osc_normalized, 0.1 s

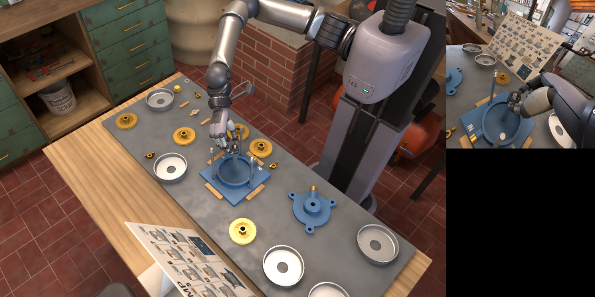R 530 -126 1013, -12 48 -87, 94 35 7, 10, tips 14 22 104, 13 53 105, 5 37 56, -9 35 50. Base. Camera 938 305 1755, -41 -47 -78, -73 68 -3

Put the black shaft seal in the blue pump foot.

[-0.001, 0.000, -0.087, 0.000, 0.000, 0.000, 1.00, 0.000, 0.000, 0.000, 0.000, 0.000, 0.000, 0.000, 0.000, 0.000, 0.000, 0.000, 0.000, 0.000, 0.000, 0.000]
